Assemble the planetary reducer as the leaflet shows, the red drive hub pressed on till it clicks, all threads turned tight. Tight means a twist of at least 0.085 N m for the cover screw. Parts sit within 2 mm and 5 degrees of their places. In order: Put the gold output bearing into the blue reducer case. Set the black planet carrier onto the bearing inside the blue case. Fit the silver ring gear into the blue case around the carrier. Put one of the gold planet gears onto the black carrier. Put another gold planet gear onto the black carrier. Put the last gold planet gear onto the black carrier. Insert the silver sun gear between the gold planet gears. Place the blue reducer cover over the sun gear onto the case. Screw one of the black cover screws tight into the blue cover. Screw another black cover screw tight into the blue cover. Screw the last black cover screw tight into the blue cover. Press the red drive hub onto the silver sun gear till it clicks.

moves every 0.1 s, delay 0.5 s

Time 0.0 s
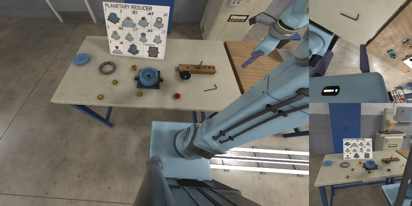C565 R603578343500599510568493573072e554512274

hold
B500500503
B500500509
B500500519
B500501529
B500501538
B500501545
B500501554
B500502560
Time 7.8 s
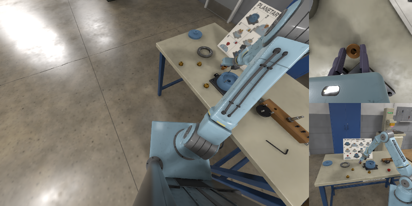C565 R627636386506587550599500489035e584536315

R499468500
R500459498
R498454489
R496459478500499500500
R495474464500498500500
R493489454500498500500
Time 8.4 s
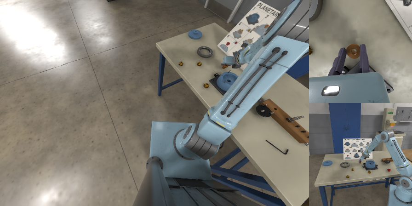C565 R627632386506587550599500489035e582534315

R492498449500498500500
R492502450499497500500
R494513457
R495523467
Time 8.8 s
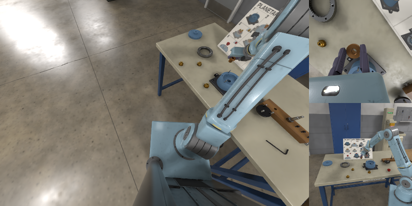C565 R626614382506586550599500489035e574526307

R497525482500499501500
R499520493
R500512499
hold
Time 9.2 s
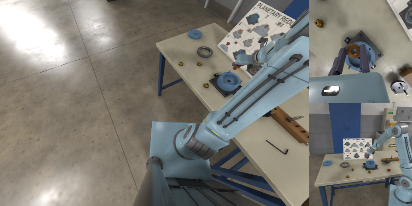C565 R623611361504586550600499493035e570519292

hold
hold
R500505501
R499510501501500500500
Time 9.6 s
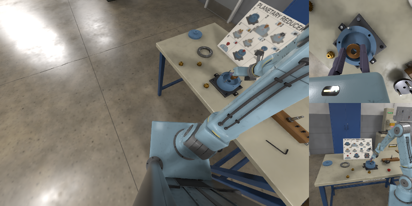C565 R621621352503587550600500494035e573519290

R499510501
R500508501e508502500
R500508500
R500510500
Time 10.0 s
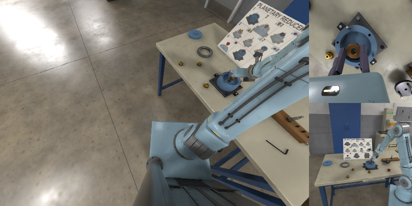C565 R621622352503587550600500494035e574519290

R500513500
R500512500
R500506500
hold
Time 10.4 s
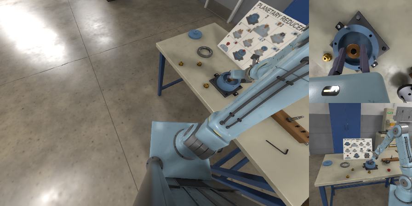C565 R621626352503586551600500494035e577521292

hold
R500501500500500500510
R500500500500500500508
R501500500
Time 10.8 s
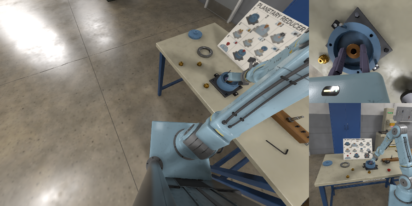C565 R621631352502586551600500494035e580522293

R501498500
R501490500
R501481498500501500479
R505477490501504500500
